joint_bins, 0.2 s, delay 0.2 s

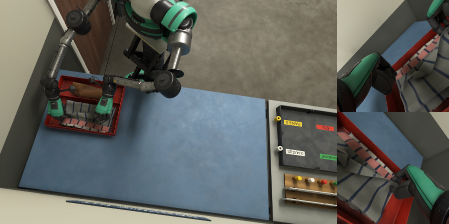R joints 76 1 -90 24 97 -46 -26, 655 -24 872, -8 -7 -99, 72 69 -10, 0, tips 14 45 121, 21 54 125, 4 56 124, -12 51 122, -28 53 109. L joints 90 35 -118 106 26 -80 115, 530 150 905, 24 13 -96, -89 -38 -27, 0, tips 21 -44 80, 17 -48 124, 6 -44 75, -10 -40 66, -22 -39 60. Torso joints 326. Base. Camera 652 630 2083, -31 -19 -93, -67 74 7

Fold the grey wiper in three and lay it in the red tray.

128 128 128 128 128 128 128 0 128 128 128 128 128 128 128 128 128 128 128 128 128 128 128 127 120 130 116 139 129 115 0 128 128 128 128 128 128 128 128 128 128 128 128 128 128 128 128 128 128 128
